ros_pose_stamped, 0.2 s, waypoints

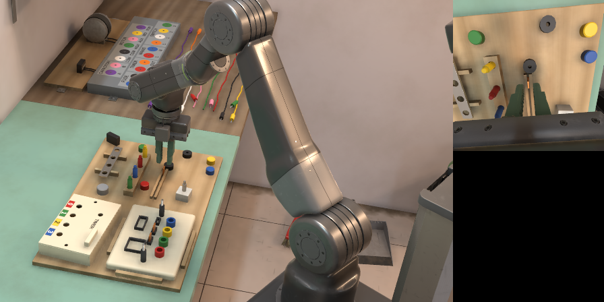R 598 -112 61, 0 0 -100, -86 -51 0, 15. Base. Camera -423 990 1107, 50 -66 -56, -76 -64 8
pose: {position: {x: 0.5983, y: -0.1125, z: 0.0612}, orientation: {x: 0.868, y: -0.496, z: -0.002, w: 0.001}}
gripper: {position: 0.0148}
base: {forward: 0.0000, left: 0.0000, turn_left: 0.000}

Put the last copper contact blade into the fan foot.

pose: {position: {x: 0.5983, y: -0.1124, z: 0.0432}, orientation: {x: 0.868, y: -0.496, z: -0.002, w: 0.001}}
base: {forward: -0.0001, left: 0.0001, turn_left: 0.000}
